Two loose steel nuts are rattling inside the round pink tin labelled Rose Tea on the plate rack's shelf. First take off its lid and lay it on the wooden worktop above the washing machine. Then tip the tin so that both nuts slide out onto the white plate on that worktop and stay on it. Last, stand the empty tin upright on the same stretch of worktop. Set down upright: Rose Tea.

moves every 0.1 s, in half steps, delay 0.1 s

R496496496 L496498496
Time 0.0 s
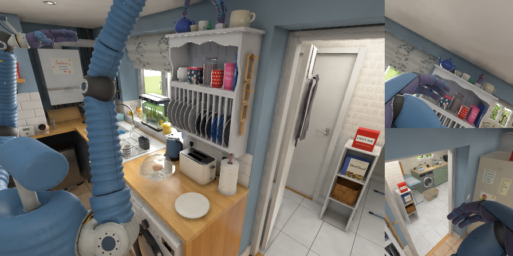C521 R508466444519575563592509462116t515473639i523611642m506611642r489611637e413530418 L357487478598511484481531407116t515527639i523389642m506389642r489389637e252602474

R500496498502500498500t500503501i500496500m500496500r500496500
R508498499506502496500t500504502i500495500m500495500r500495500e514512529
R522500504511504491500i500495500m500495500r500495500e519520549
R539504511517506487500t500505502i500495500m500495500r500495500e527532570
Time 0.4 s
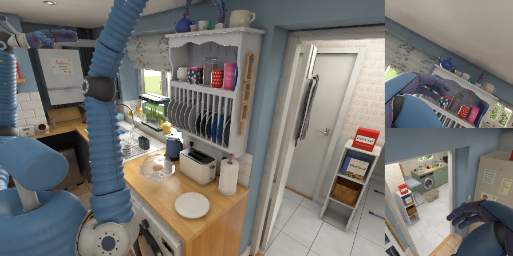C521 R510466444521573565592508461115t515476640i523606642m506607642r489607637e413531419 L357487478598511484481531407116t515527639i523389642m506389642r489389637e252602474

R553506518523506482500t500506502i500498500m500499500e534542585
R565508523528508478500t500517504i500493501m500497500e539550595
R568506527528510476500t500501500i500499500m500499500e547558600
R568506531528512474500t500506501i500493500m500495500e557566604
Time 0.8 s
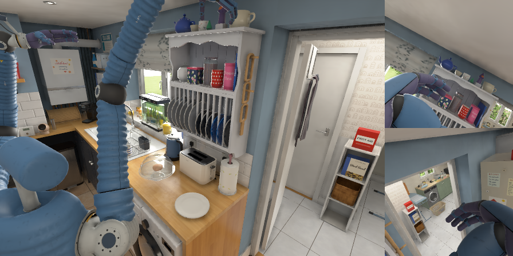C521 R523467450533557575591503458098t515489644i523600643m506603642r490603637e417538433 L357487478598511484481531407116t515527639i523389642m506389642r489389637e252602474

R566508535528512474500t500492498i500502500m500499500e565576607
R563508539526510472500i500503500e573584605
R559506538524510470500e579590602
R554508536524512470500m500501500e585600596
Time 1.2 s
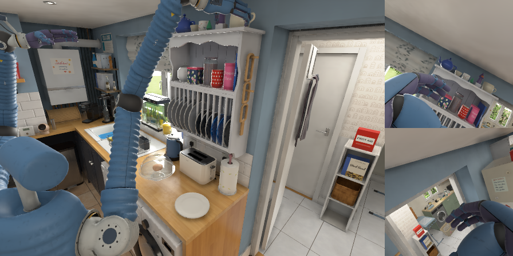C521 R539468458548534581587494451105t515481642i523601643m506601642r490603637e428551453 L357487478598511484481531407116t515527639i523389642m506389642r489389637e252601474

R548510535524510470500e592608591
R544510533522510469500e598616583
R536512527518508467500e605620574
R529516522516506465500e610628564
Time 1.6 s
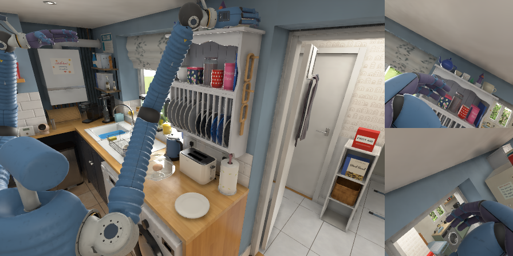C521 R550469466559509580580484443106t515481642i523602643m506602642r490603637e445570470 L357487478598511484481531407116t515527639i523389642m506389642r489389637e252601474

R523516518515506463500e615634552
R517516515513506463500e609632540
R507512513509506463500
R497508512505508462500e540596527
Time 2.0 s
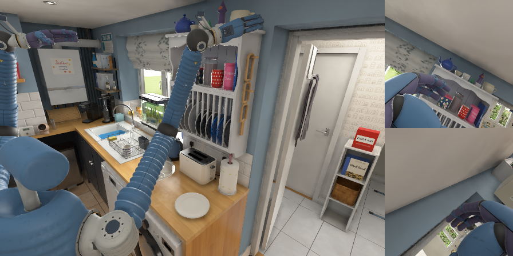C521 R555472471562486577571469437106t515481642i523602643m506602642r489603637e466594480 L357487478598512484481531407116t515527639i523389642m506389642r489389637e252602474

R487500513501508462500
R479494517497510464500
R481492517495512464500
R481492517495512464500
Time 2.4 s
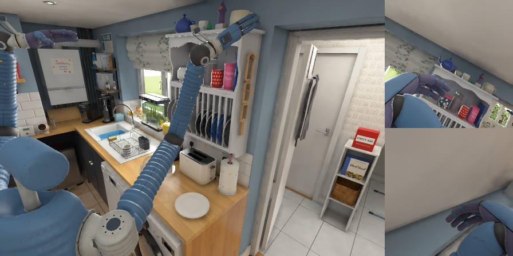C521 R552471474562470573556451433106t515481642i523602643m506602642r489603637e474610484 L357487478598511484481531407116t515527639i523389642m506389642r489389637e251602474

R481490517495510464500
R479488517493510463500
R475486516491512463500
R473484516489512463500
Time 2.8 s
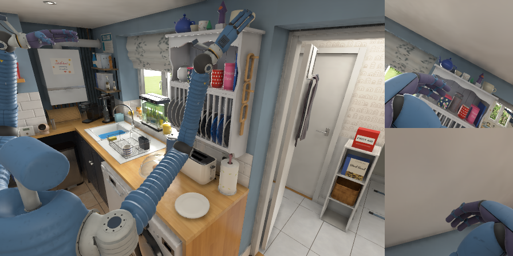C521 R548469479558458570534435432106t515481642i523602643m506602642r489603637e487622482 L358487478598511484481531407116t515527639i523389642m506389642r489389637e252602474

R475484518487510463500
R475482516486508465500e600544447
R475482514486508465500e603536437
R475482512484508465500
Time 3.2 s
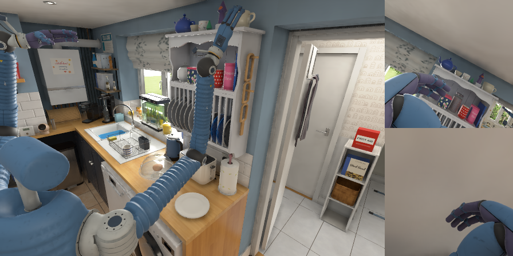C521 R543466483552450570511423437106t515481642i523602643m506602642r489603637e505630474 L357487478598511484481531407116t515527639i523389642m506389642r489389637e251602474

R475482514482508465500
R473480514480506467500
R471480512480506467500
R471482512480506467500
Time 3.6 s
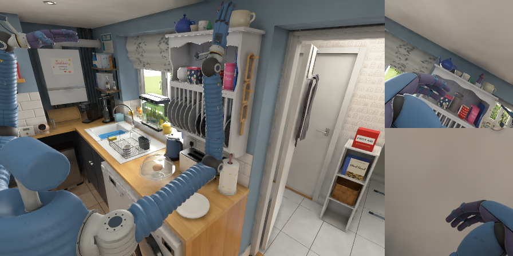C521 R538463487544448573487416448106t515481642i523602643m506602642r489603637e526630458 L357487478598511484481531407116t515527639i523389642m506389642r489389637e251602474

R473484516478506468500
R475484516476506468500
R477486514474506470500
R479490515472506472500
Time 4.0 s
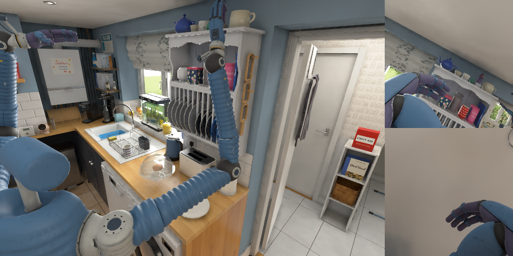C521 R532461492537450579464414463106t515481642i523602643m506602642r489603637e543623436 L357487478598511484481531407116t515527639i523389642m506389642r489389637e251602474

R481494515470506476500e539454402
R483496513467506480500e523456425
R483500515465506484500e514456437
R487502515465508486500e510458443
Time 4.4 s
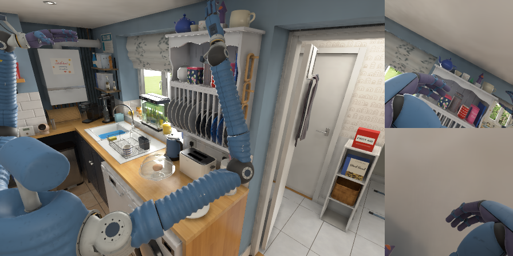C521 R528462497534463586449416484106t515481642i523602643m506602642r489603637e550612417 L357487478598511484481531407116t515527639i523389642m506389642r489389637e251602474

R487504513463508487500e501460464
R487506513463510491500e493464483
R485510515463512491500
R485512519464514493500
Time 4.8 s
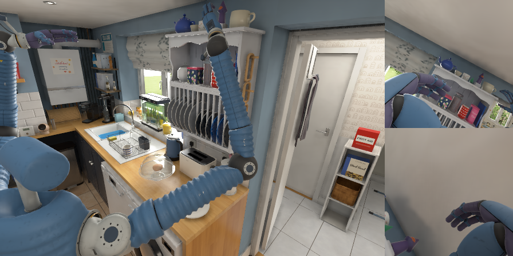C521 R527466501538483591442419510106t515481642i523602643m506602642r489603637e550602409 L357487478598511484481531407116t515527639i523389642m506389642r489389637e251602474

R484514521464516495500
R484518523464516495500
R484520523464518495500
R484522525466520496500
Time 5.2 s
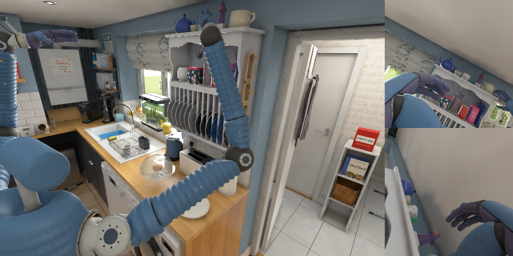C521 R525471507548505587441428536106t515481642i523602643m506602642r489603637e546593411 L357487478598511484481531407116t515527639i523389642m506389642r489389637e251602474

R482524527468520498500
R484528527468522498500e477470516
R482530529468524496500e475472516
R484532529470524496500
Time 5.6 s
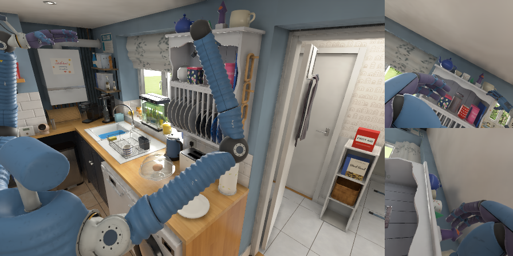C521 R524479513561523576447441561106t515481642i523602643m506602642r490603637e540585414 L357487478598511484481531407116t515527639i523389642m506389642r489389637e251602474

R486536533470526496500
R486536533472526496500
R486540535472528496500
R488542535472528494500
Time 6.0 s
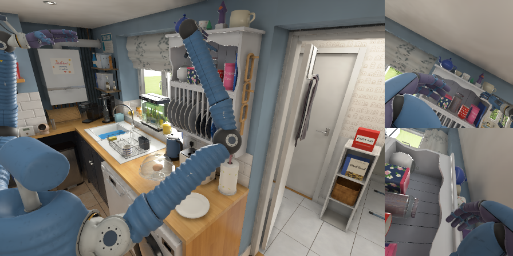C521 R522488519575535556459458581106t515481642i523602643m506602642r489603637e534579418 L357487478598511484481531407116t515527639i523389642m506389642r489389637e251602474

R489544535474528494500
R493546536476530494500e474490530
R495548538476530492500
R497550538477530490500
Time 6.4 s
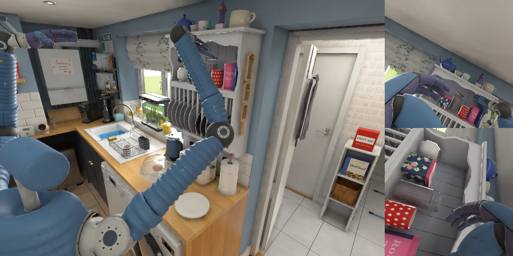C521 R522499527586540532476476594106t515481642i523602643m506602642r489603637e527574423 L357487478598511484481531407116t515527639i523389642m506389642r489389637e251602474

R497548538479528490500e474496534
R498544534481524491500e476494526
R498532524486518493500
R499520514492512495500
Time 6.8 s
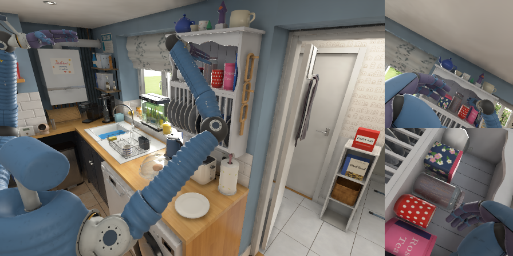C521 R522510534593537509494492599106t515481642i523602643m506602642r490603637e521571428 L357487478598511484481531407116t515527639i523389642m506389642r489389637e251602474

R498508506496508498500
hold
hold
hold
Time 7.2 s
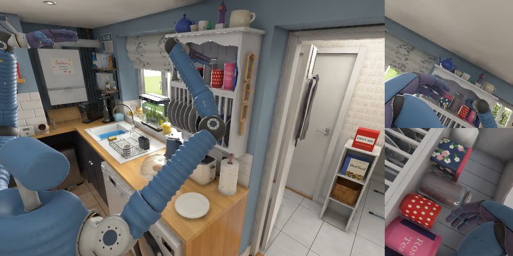C521 R523512535593535503499494600106t515481642i523602643m506602642r489603637e519571430 L357487478598511484481531407116t515527639i523389642m506389642r489389637e252602474

hold
hold
R494494496
R492492493
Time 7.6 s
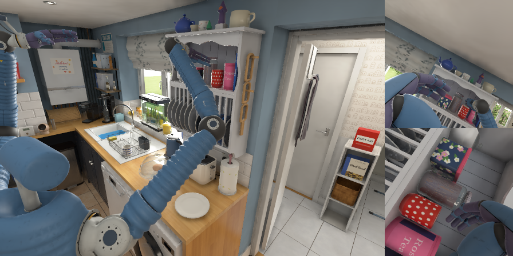C521 R523512535593535503499494600106t515481642i523602643m506602642r489603637e519571430 L357487478598511484481531407116t515527639i523389642m506389642r489389637e251602474

hold
hold
hold
R502496504
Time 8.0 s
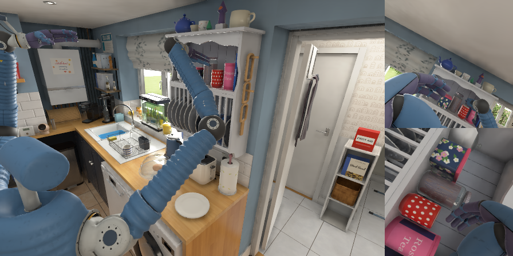C521 R522511535593535503499494600106t515481642i523602643m506602642r489603637e519571430 L357487478598511484481531407116t515527639i523389642m506389642r489389637e251602474

R509498513
R520498525
R530500536498500500500
R535500541
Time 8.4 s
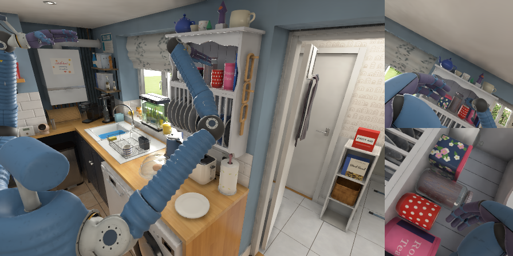C521 R526512539593536503499495600106t515481642i523602643m506602642r489603637e518571432 L357487478598511484481531407116t515527639i523389642m506389642r489389637e252602474

R538500537500500500500
R540500527502502500500e490508521
R543500517500504500500
R546500507500506500500
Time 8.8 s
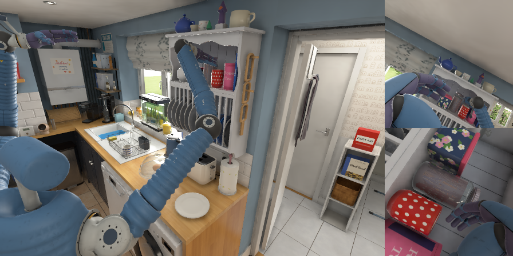C521 R535513547593536501501495600106t515481642i523602643m506602642r489603637e516571435 L357487478598511484481531407116t515527639i523389642m506389642r489389637e252602474

R546504505500508500500
R544504501500508498500
R540502501500508498500
R536502499500508500500
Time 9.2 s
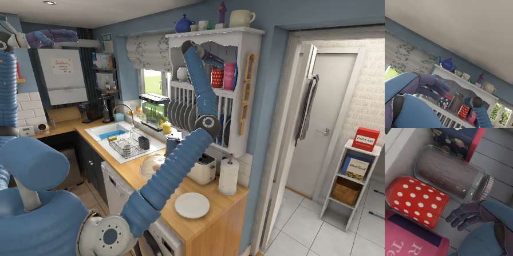C521 R546514549593536496506496600106t515481642i523602643m506602642r489603637e515572436 L357487478598511484481531407116t515527639i523389642m506389642r489389637e251602474

R530504496502508500500
R525506494502506498500
R525506494500506498500
R524506496500506500500e495508512
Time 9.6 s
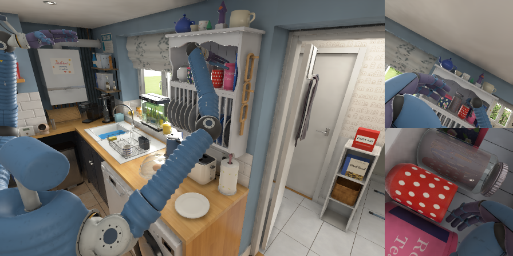C521 R553516548593536491512495599106t515481642i523602643m506602642r489603637e516573437 L357487478598511484481531407116t515527639i523389642m506389642r489389637e251602474

R522506496500506500500
R521504493
R521504493500504500500
R516502495500504500500
